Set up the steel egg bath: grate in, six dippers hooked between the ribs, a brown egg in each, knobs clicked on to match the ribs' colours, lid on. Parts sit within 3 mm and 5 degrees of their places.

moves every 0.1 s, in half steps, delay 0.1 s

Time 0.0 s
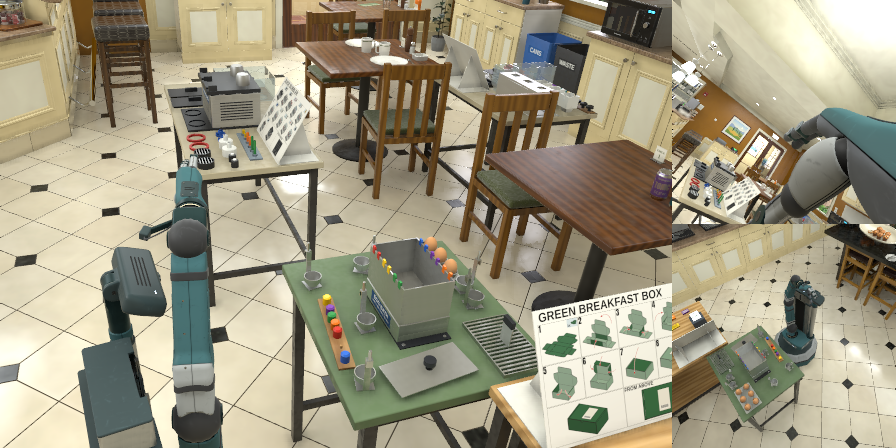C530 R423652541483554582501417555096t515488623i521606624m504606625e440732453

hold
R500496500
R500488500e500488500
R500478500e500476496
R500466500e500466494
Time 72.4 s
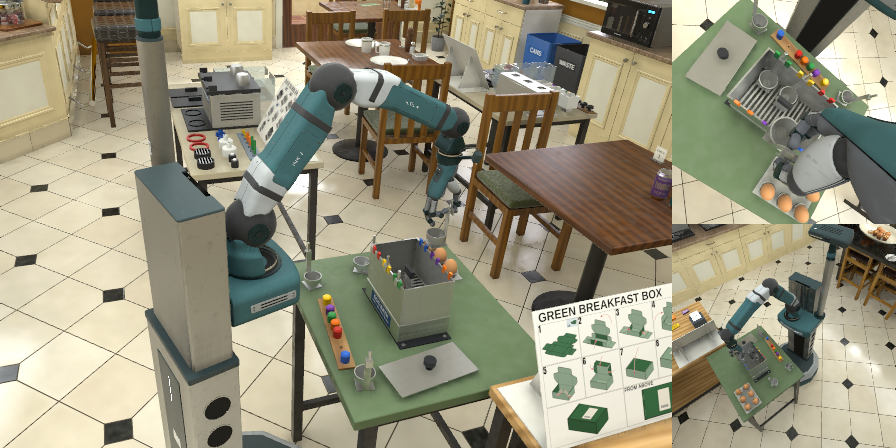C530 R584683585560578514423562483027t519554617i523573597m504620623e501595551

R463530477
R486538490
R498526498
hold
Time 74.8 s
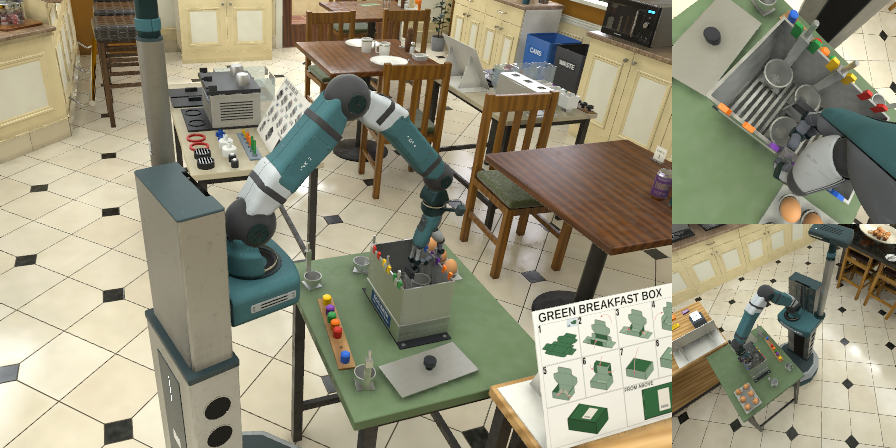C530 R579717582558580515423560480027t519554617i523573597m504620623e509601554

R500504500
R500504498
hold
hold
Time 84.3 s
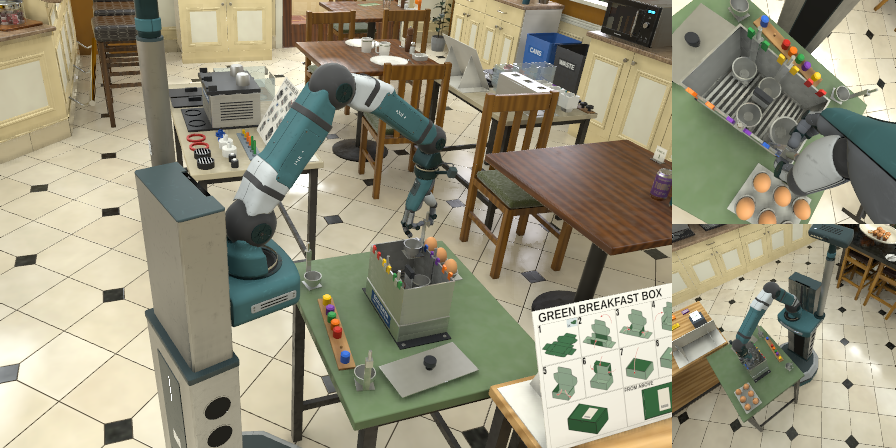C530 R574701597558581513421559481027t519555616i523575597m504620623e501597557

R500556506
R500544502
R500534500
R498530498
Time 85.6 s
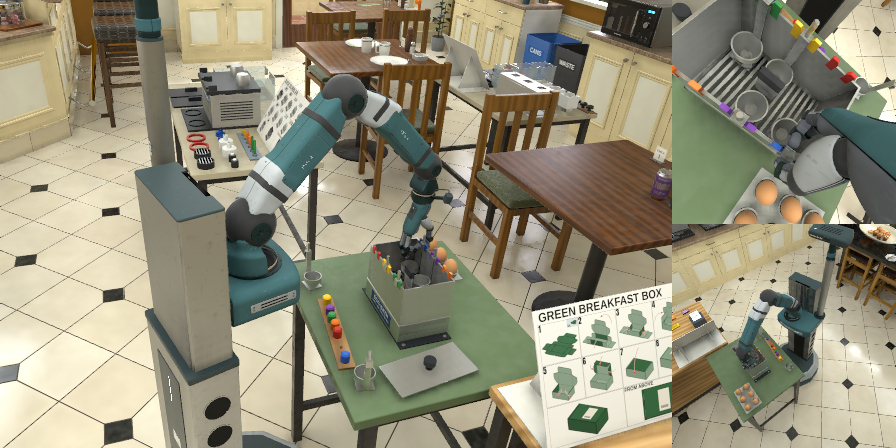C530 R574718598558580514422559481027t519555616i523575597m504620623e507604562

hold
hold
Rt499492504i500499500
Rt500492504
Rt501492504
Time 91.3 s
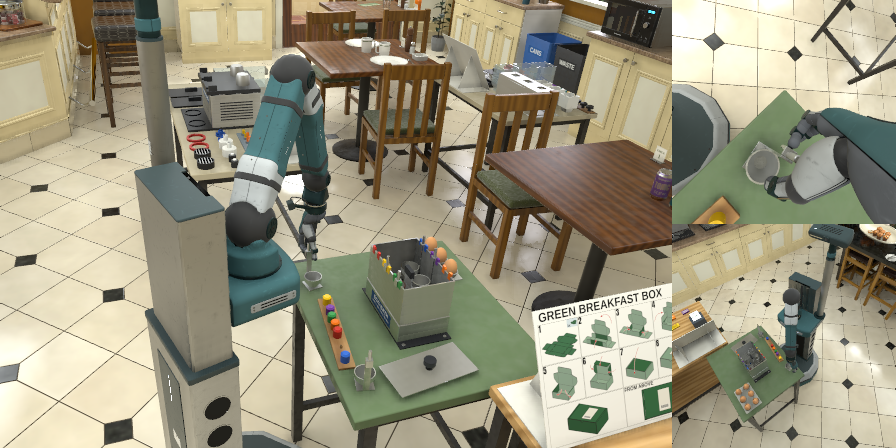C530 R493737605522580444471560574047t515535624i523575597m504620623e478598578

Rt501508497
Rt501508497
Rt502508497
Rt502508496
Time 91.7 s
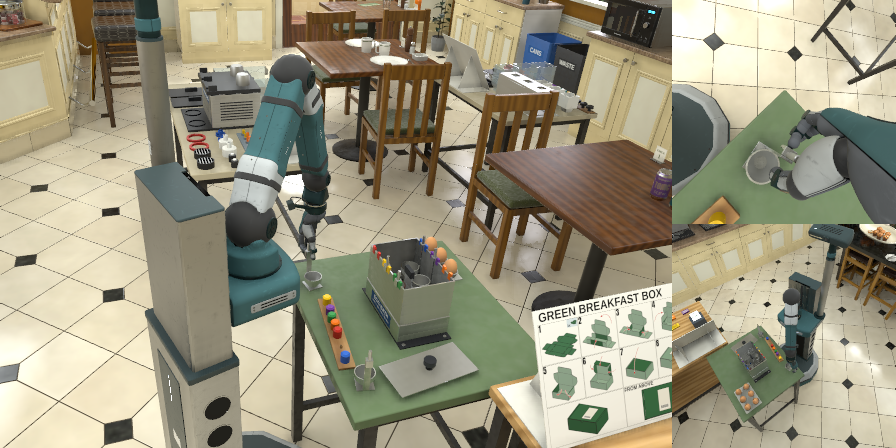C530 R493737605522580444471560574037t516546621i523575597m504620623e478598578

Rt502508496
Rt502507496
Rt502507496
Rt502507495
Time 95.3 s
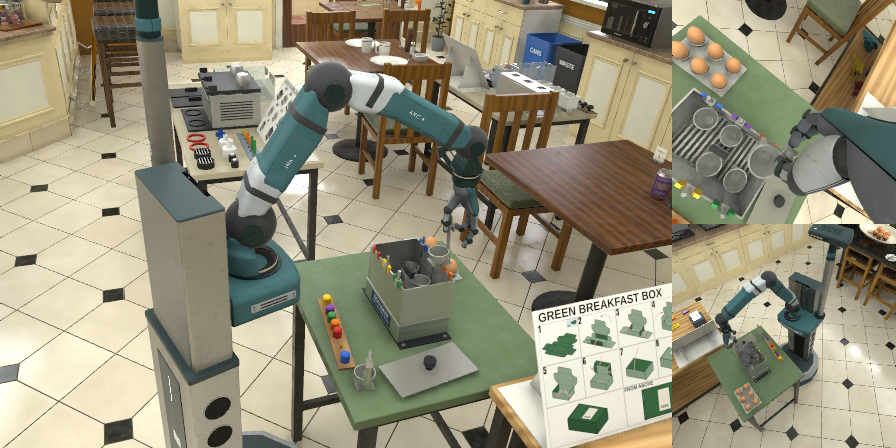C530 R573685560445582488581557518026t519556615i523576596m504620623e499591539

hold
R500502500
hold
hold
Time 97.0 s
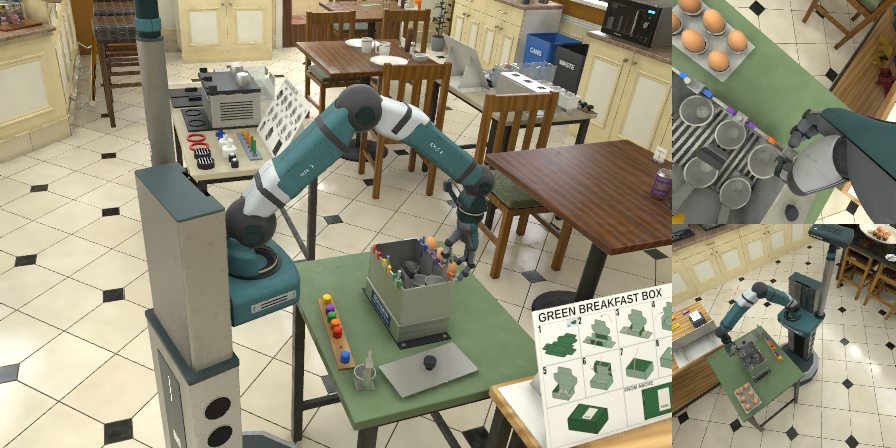C530 R575707560436575485573566517026t519556615i523576596m504620623e515603543

R500534500
R498530500
R498518498
hold
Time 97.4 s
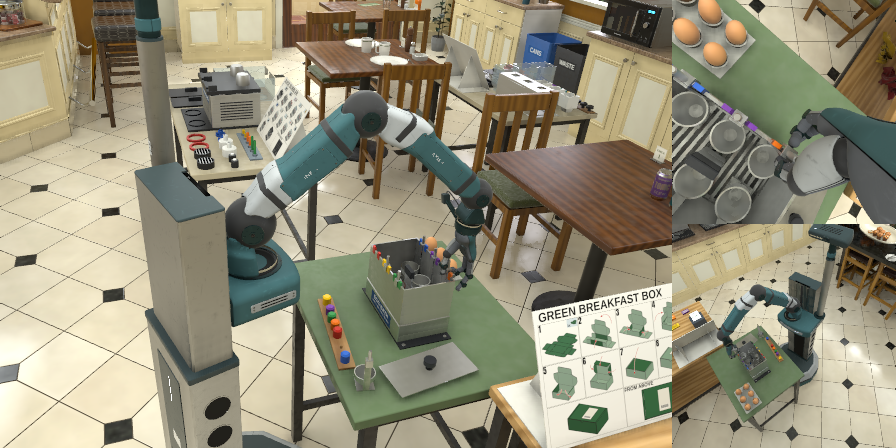C530 R576716560436575485573566517026t519556615i523576596m504620623e518606543

hold
hold
R502498502
R500500502500498500500
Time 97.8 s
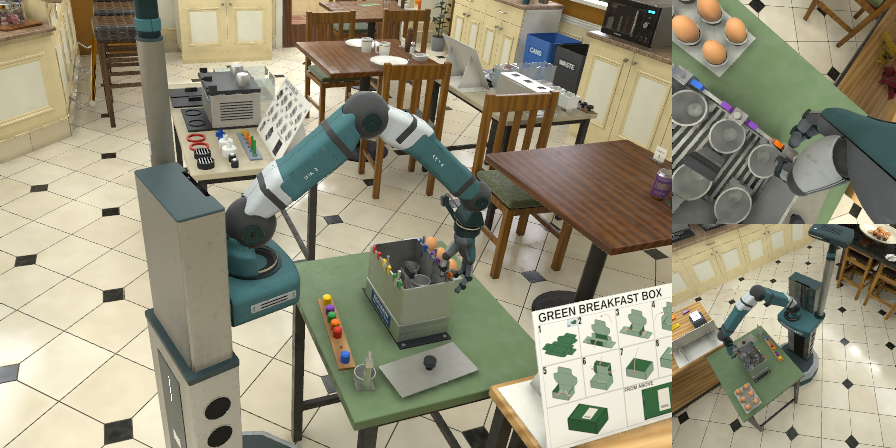C530 R575717560436576485574565517026t519556615i523576596m504620623e518606543

R500502502500496500500
R500506500500496500500
R500504500
hold
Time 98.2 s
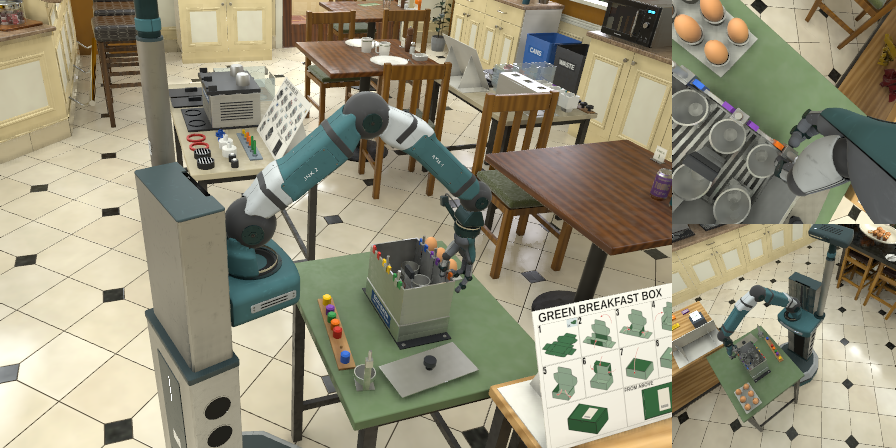C530 R575718560437576484573565519026t519556615i523576596m504620623e519607543

hold
R500496500
R500492500
R500492500
hold
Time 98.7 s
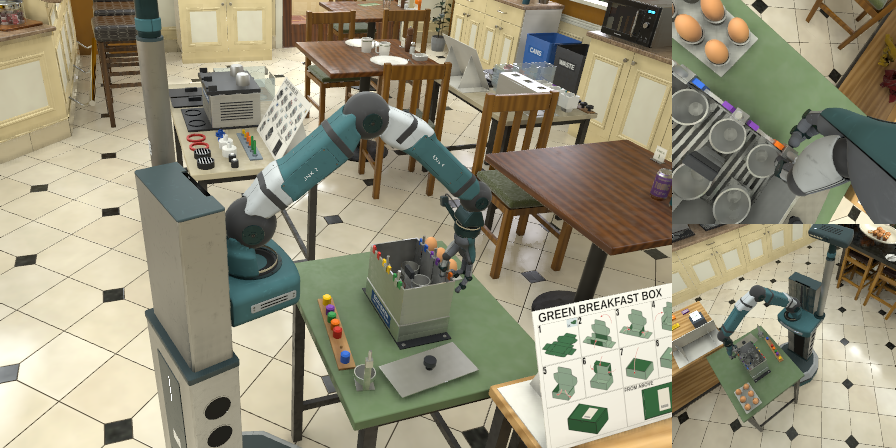C530 R575717560437576484573565519026t519556615i523576596m504620623e518607543

hold
hold
R500502500500498500500
R500504498
R500506498500498500500
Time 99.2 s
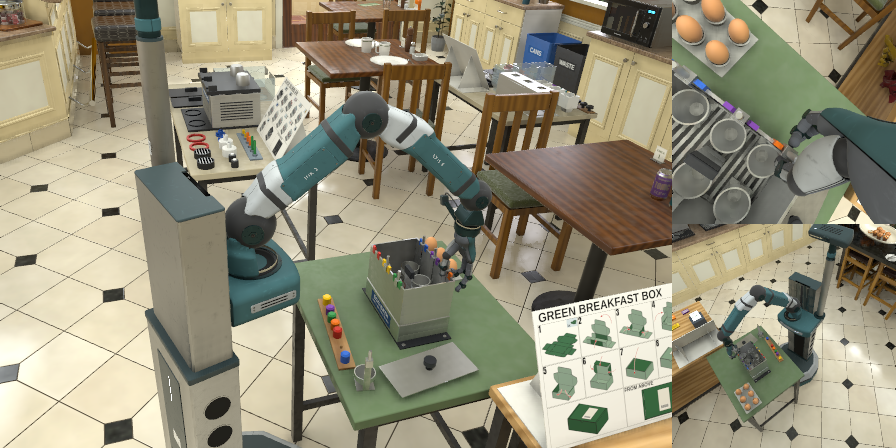C530 R575717560437576483573565519026t519556615i523576596m504620623e518607543

R500508500
R500506500
hold
hold
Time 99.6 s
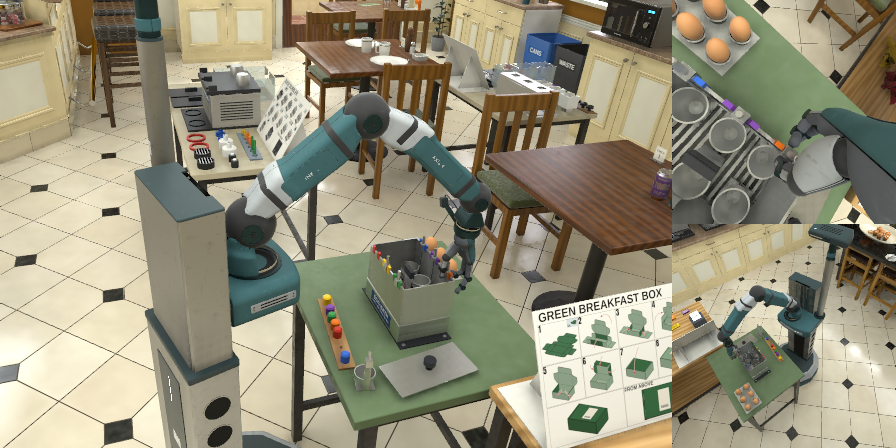C530 R576718560437576483573565520026t519556615i523576596m504620623e519607544

Rt498492504i500499500
Rt499492504
Rt500492504
Rt500492504i500501500
Rt499492503
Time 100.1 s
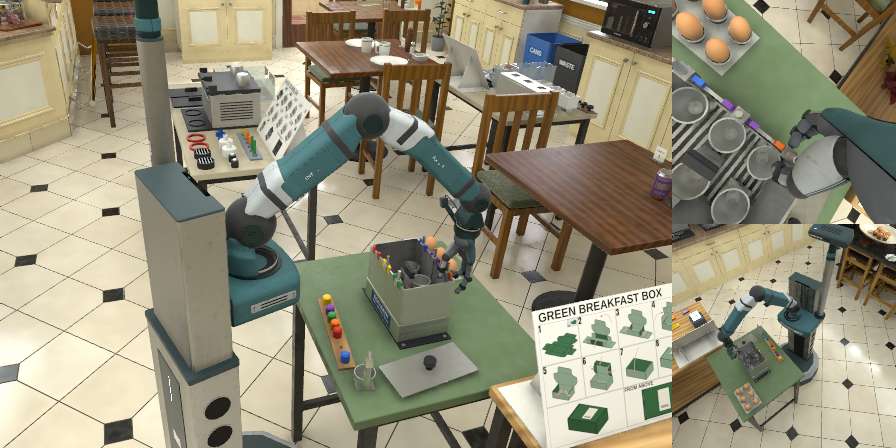C530 R576718560437576483573565520033t518549619i523575596m504620623e519607543

Rt498492503
Rt498494502
Rt498494501
Rt499495501
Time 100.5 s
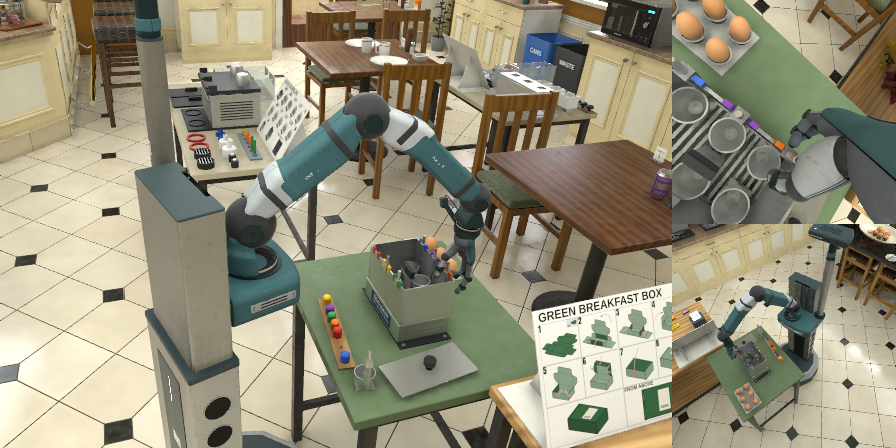C530 R575718560437576483573565520043t517540622i523576596m504620623e519607543

hold
Rt500499500
hold
Rt499498501
R502494500
R504484502
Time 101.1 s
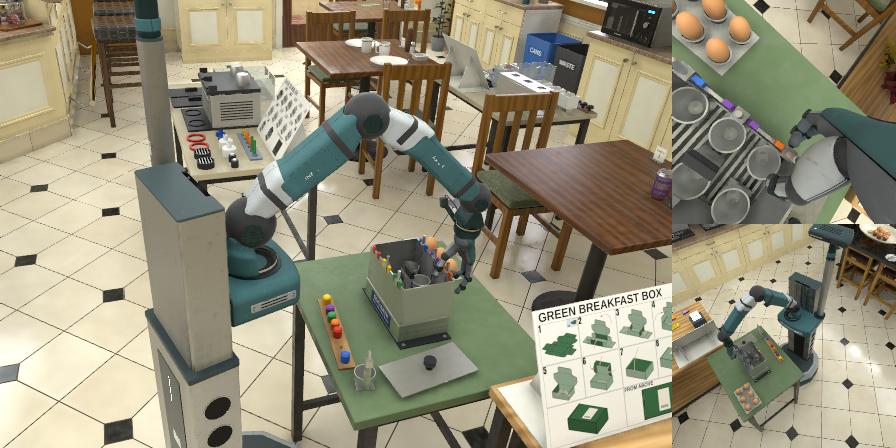C530 R575718560437576483573565520047t516536623i523576596m504620623e519607543

R504466502
R500448500
R498426496500498500500
R494410492500494500500
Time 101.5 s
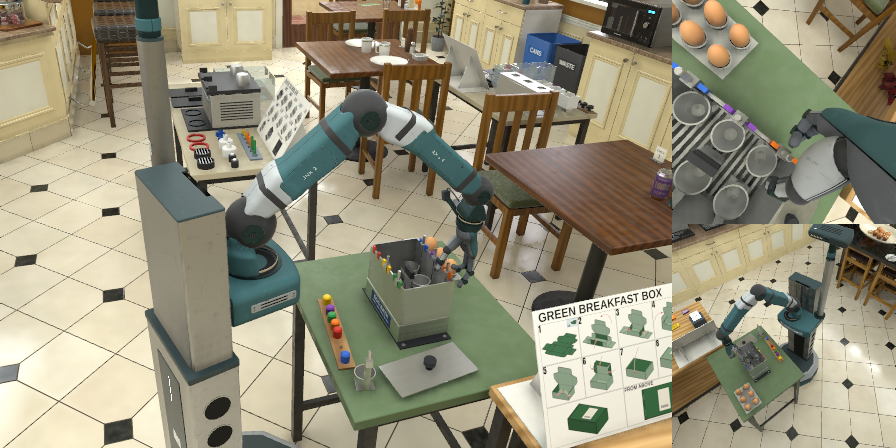C530 R576712560437576483573565520049t515534624i523576596m504620623e517605543

R483406478502484500500
R469418461502472500500
R453454439502458500500
R442492425504450500500
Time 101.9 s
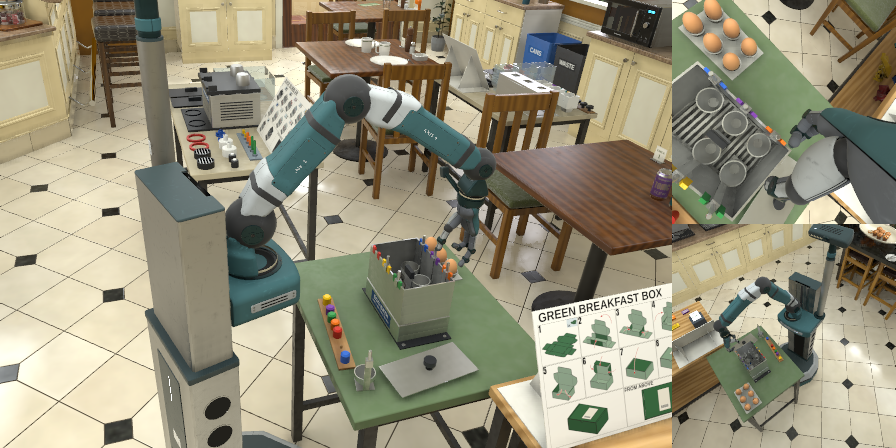C530 R573694555440576477571564529049t515534624i523576596m504620623e507596540

R438520419504448500500
R438532421504448500500
R438536421502448500500
R436536421502450498500
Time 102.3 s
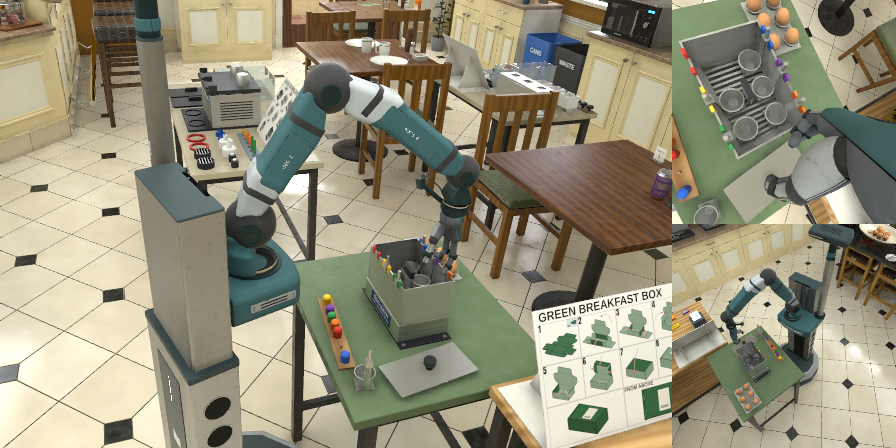C530 R561696539452578459556563554049t515534624i523576596m504620623e497590534

R436536421502452498500
R438536421502454498500
R438538419502456498500
R438536419502458498500
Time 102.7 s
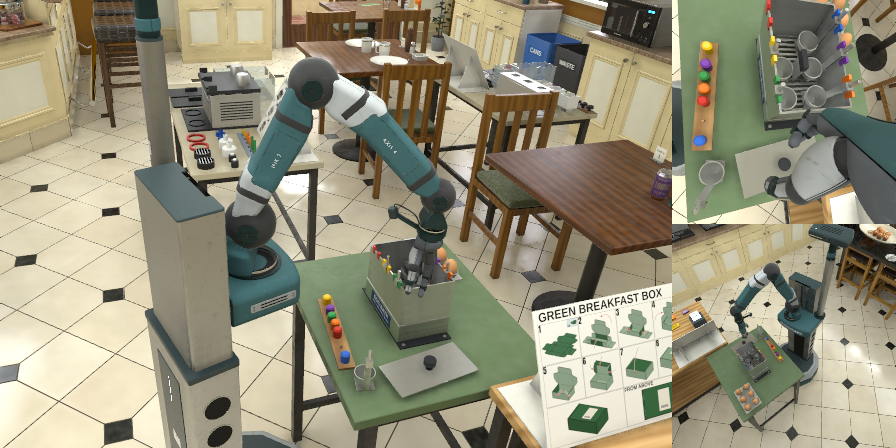C530 R549704521471579446535561571049t515534624i523576596m504620623e490587529

R438536419500460498500
R440536421500462498500
R442538425500466498500
R448540431500470498500
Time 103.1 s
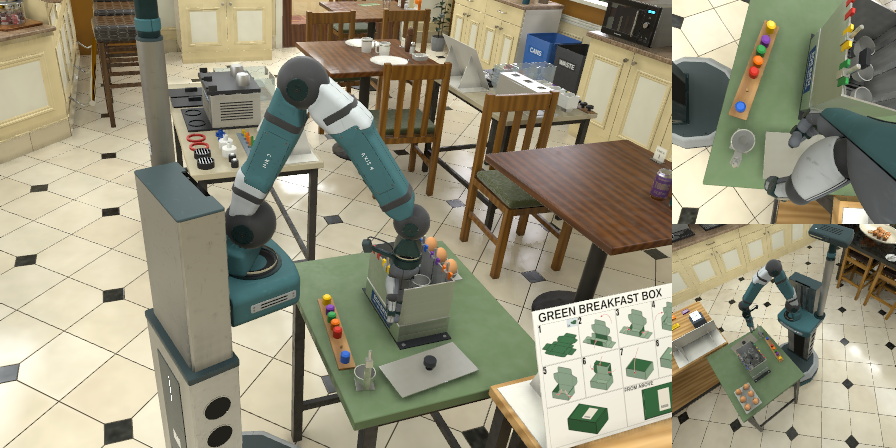C530 R536711504489580441514560579049t515534624i523576596m504620623e486585524

R465540453500480500500
R483540478
R496526494500498500500
hold
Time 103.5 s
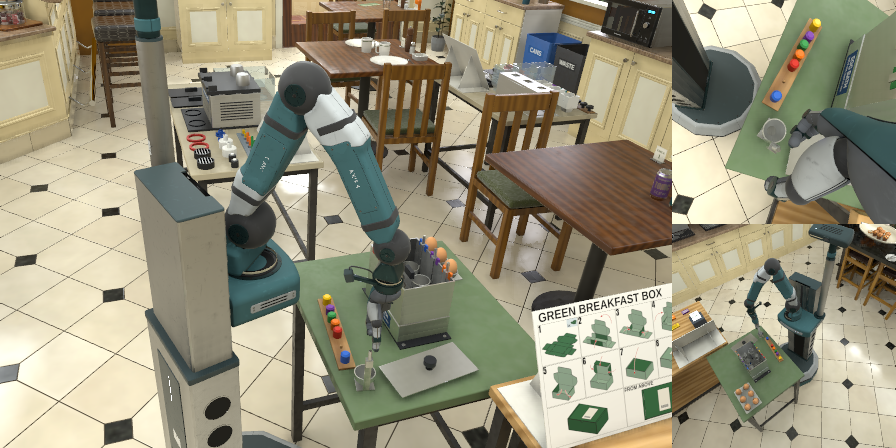C530 R529720493498580440502560580049t515534624i523576596m504620623e488586519

R500500500
hold
hold
hold
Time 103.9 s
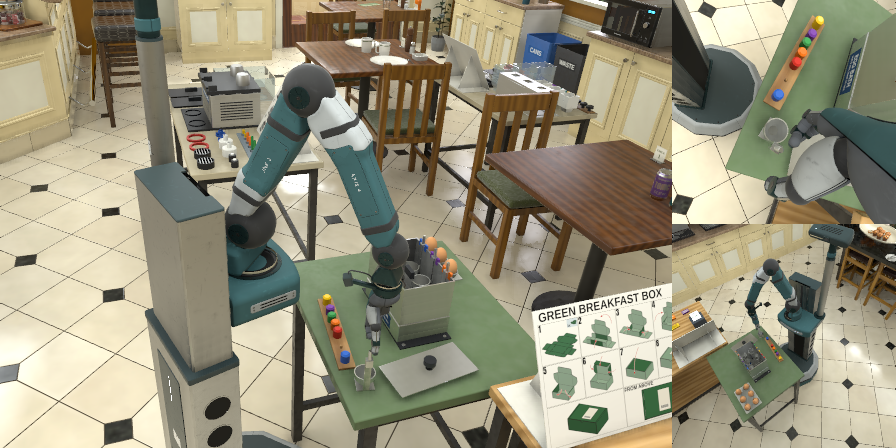C530 R529721493498580440502560580049t515534624i523576596m504620623e489587518

R502516500t500501500
R504532500
R504544500
R502548500
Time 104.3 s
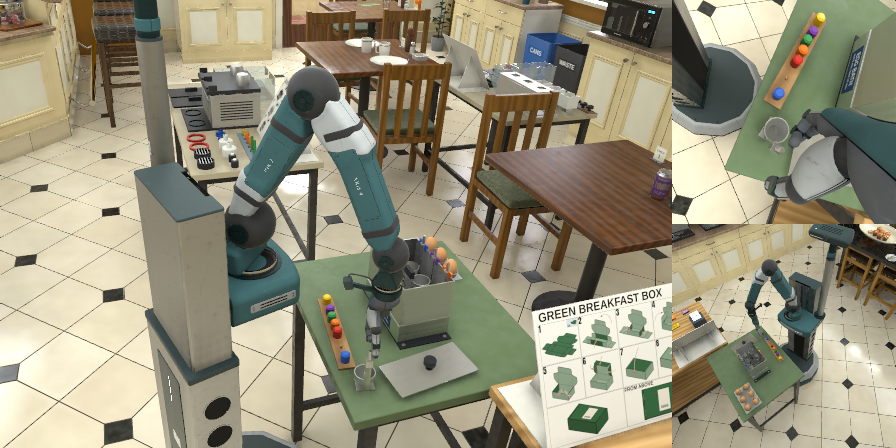C530 R529724493498580440502560580048t515534624i523576596m504620623e492588517

R498546502
R498540500
R500532498
R500522496
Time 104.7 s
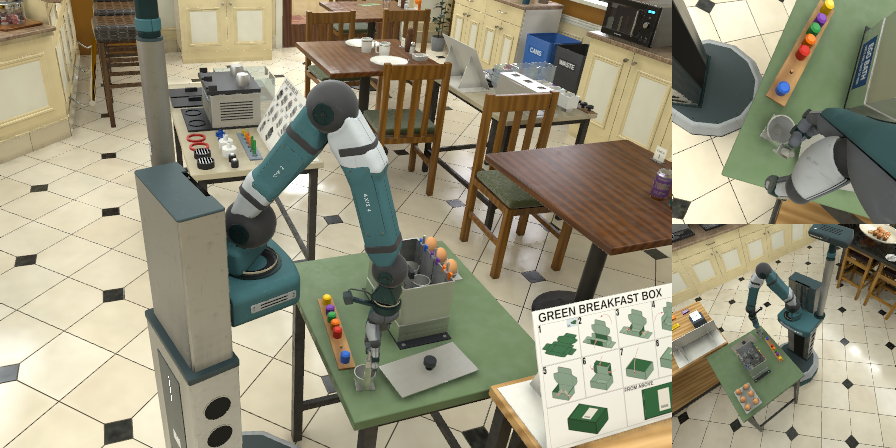C530 R529734493498580440502560580048t515535624i523576596m504620623e501593514

R500512498
hold
hold
hold
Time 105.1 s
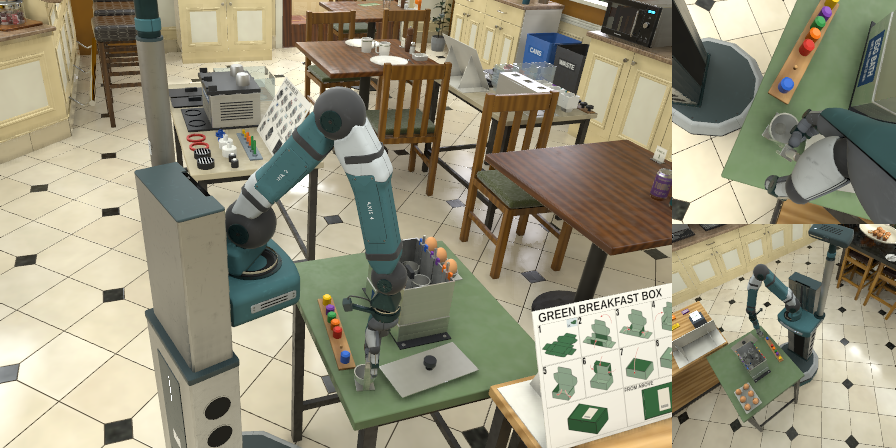C530 R529737493498580440502560580048t515535624i523576596m504620623e504595512

Rt501507499
Rt501508497
Rt501508497
Rt501508497
Rt501508497
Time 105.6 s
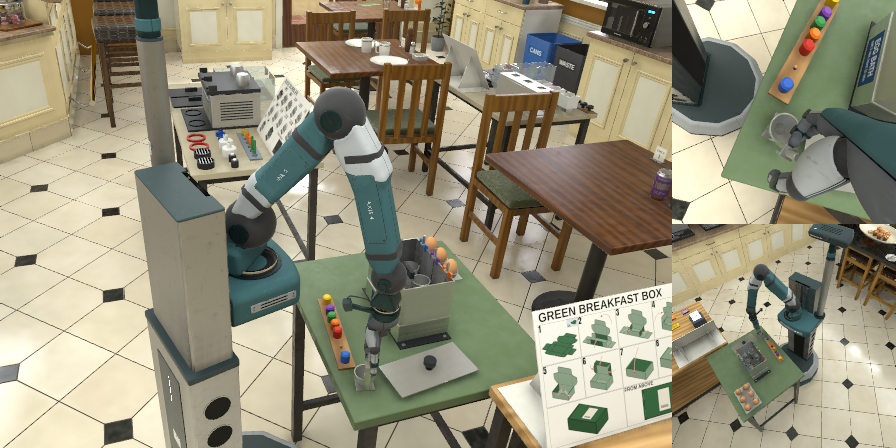C530 R529737493498580440502560580041t516542622i523576596m504620623e504595513

Rt502508496
Rt502508496
Rt502508496
Rt502507496
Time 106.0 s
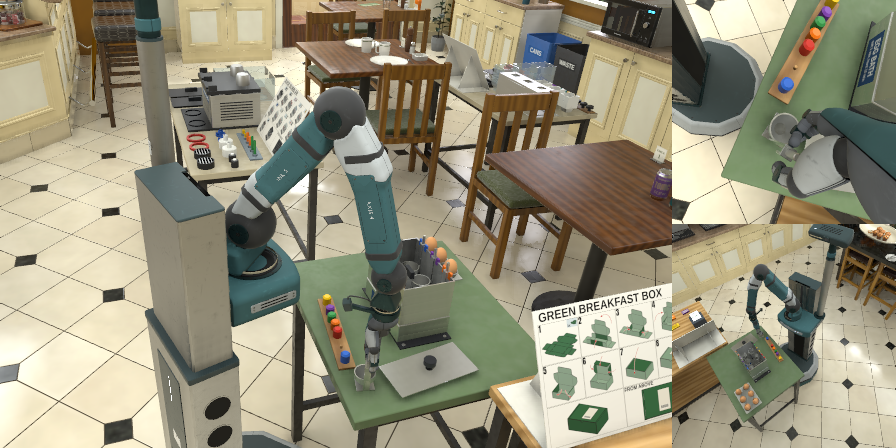C530 R529737493498580440502560580031t518552618i523576596m504620623e504595513

Rt502507496
Rt501507495
Rt501507495i500499500
R500498500
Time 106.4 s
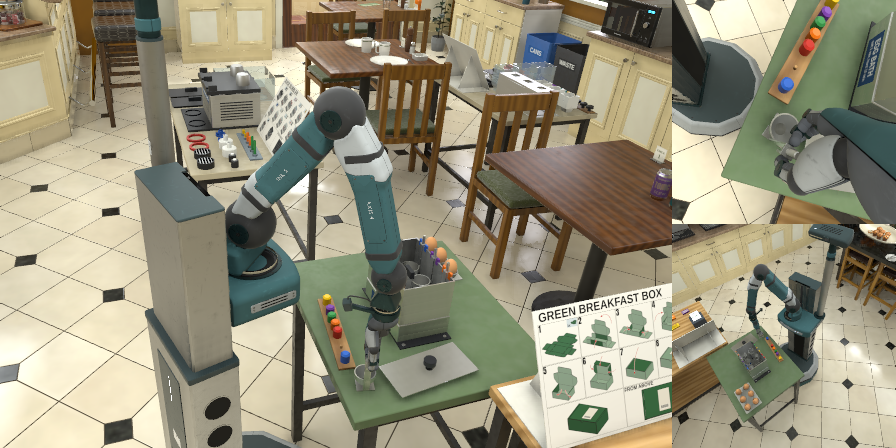C530 R529737493498580440502560580026t519557615i523577596m504620623e504595513

R500488500
R500474500
R498450500
R498426500
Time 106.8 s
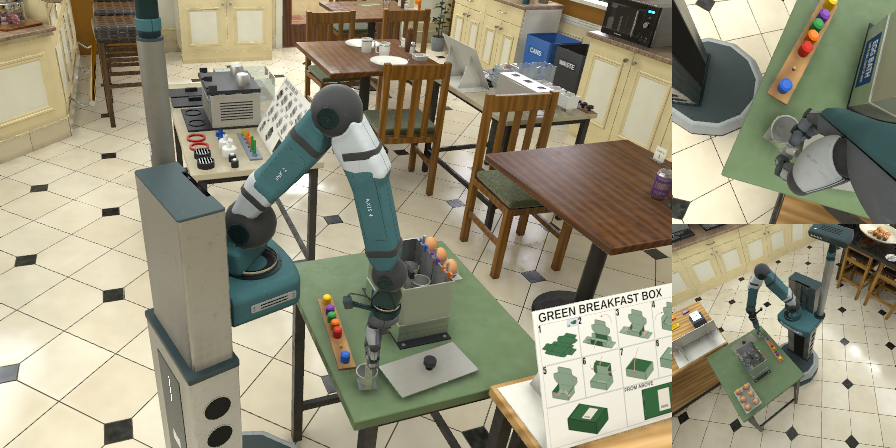C530 R530735493498580440502560580026t519557614i523578595m504620623e501594513

R500406500
R500396500
R502392500
R502390502500502500500
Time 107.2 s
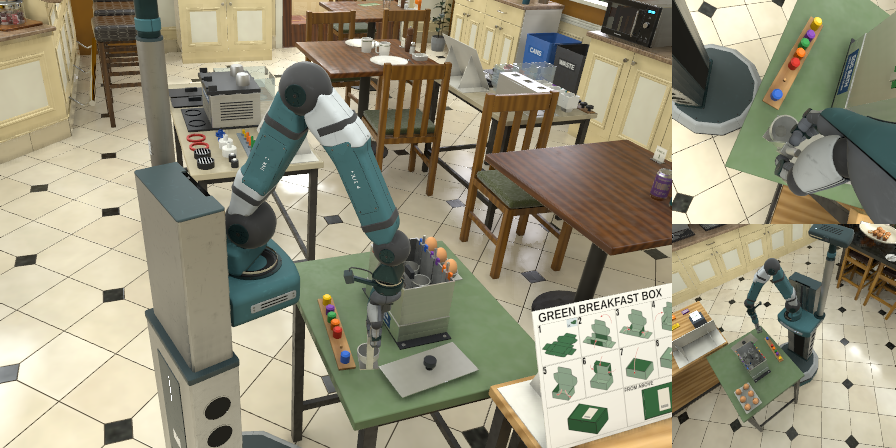C530 R529719493499580440502560580026t519557614i523578596m504620623e485585520

R502392512500506500500
R503396524500512502500
R505408548500520502500
R508426572500528502500
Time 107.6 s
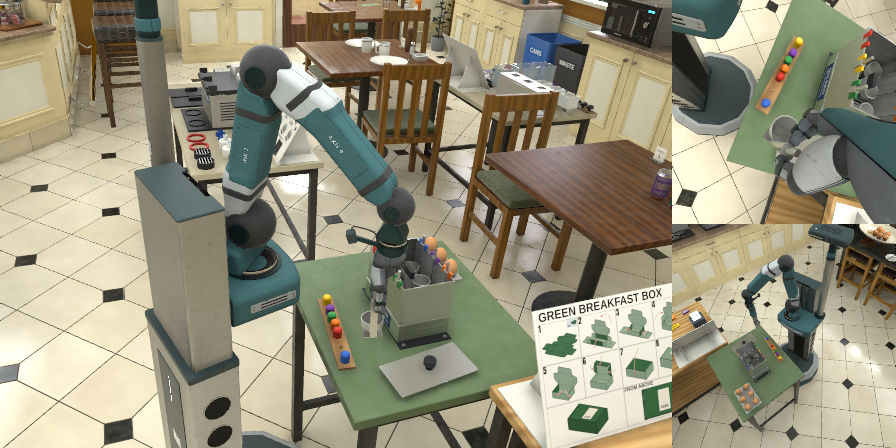C530 R529694496496580440505560580026t519557614i523578596m504620623e467581527

R510454592500536502500
R510476604500542502500
R511490608500544502500
R511496608500544500500
